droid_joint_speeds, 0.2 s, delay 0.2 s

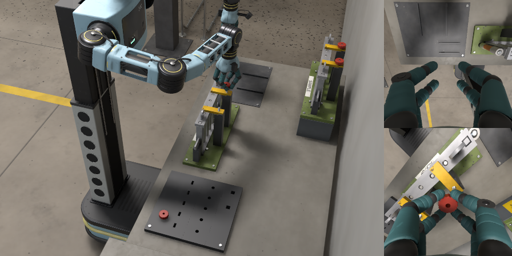R joints 80 6 -84 78 -101 94 -157, 466 43 224, -1 -1 -100, 67 75 -1, 8, tips 19 -12 130, 19 12 130, -19 12 131, -19 -11 130. L joints 77 78 -75 120 -91 93 -48, 400 322 263, 0 0 -100, 0 -100 0, 33, tips 19 24 131, 19 -25 131, -19 -24 131, -19 24 131. Torso joints 809. Base. Camera 779 -1359 1319, -23 70 -68, 95 31 0

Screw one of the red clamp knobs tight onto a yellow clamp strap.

[0.00, -0.02, 0.00, -0.04, 0.00, -0.01, -0.01, 1.00, 0.000, 0.000, 0.000, 0.000, 0.000, 0.000, 0.000, -0.001, 0.005, 0.000, 0.000, 0.005, 0.00, 0.00, 0.00, 0.00, 0.00, 0.00, 0.00, 0.71, 0.000, 0.000, 0.000, 0.000, 0.000, 0.000, 0.000, 0.000, 0.000, 0.000, 0.000, 0.000, 0.000, 0.000, 0.000, 0.00]
